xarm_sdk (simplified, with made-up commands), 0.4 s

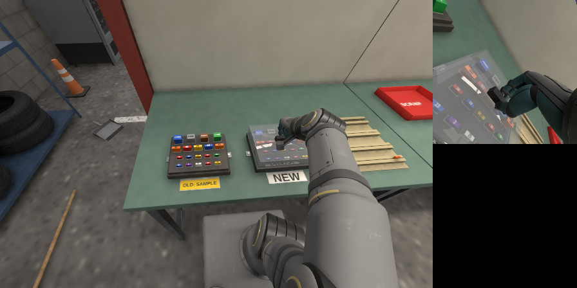R 359 -111 84, 10 -19 -98, 100 3 10, 7, tips 12 28 104, 19 48 105, 5 48 104. Base. Camera 13 153 506, 62 -5 -78, -8 -100 0
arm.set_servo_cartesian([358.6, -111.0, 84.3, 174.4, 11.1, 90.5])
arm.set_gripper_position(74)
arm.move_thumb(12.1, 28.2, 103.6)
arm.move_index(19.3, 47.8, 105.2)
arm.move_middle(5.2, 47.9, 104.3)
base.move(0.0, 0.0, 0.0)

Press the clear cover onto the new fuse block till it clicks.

arm.set_servo_cartesian([357.7, -110.6, 71.9, 175.0, 10.8, 90.7])
arm.set_gripper_position(0)
arm.move_thumb(17.2, 60.1, 85.6)
arm.move_index(15.8, 29.7, 96.9)
arm.move_middle(3.9, 31.4, 95.9)
